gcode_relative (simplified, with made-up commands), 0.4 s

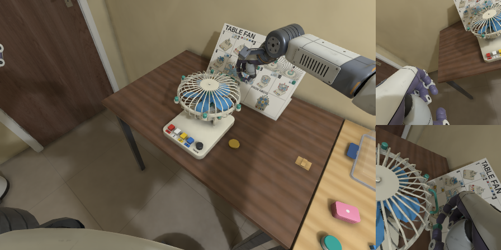R 731 -9 203, 0 0 -100, 82 58 0, 3, tips 18 33 106, 19 58 108, 7 45 63, -10 43 56, -22 42 51. L 281 450 428, 0 0 -100, -100 0 0, 14, tips 17 -26 106, 17 -68 108, 6 -43 74, -10 -40 66, -21 -39 60. Base. Head 17 50. Camera 124 22 632, 61 18 -77, 29 -96 0

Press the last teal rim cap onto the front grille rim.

T1 G91 G1 X4.7 Y4.6 Z-13.6 A0.1 B0.0 C0.9 S0.4
T1 M100 (thumb) -0.4 -1.4 0.6
T1 M100 (index) -0.5 0.8 0.9
T2 G91 G1 X0.0 Y0.0 Z0.0 A0.0 B0.0 C0.0 S14.6
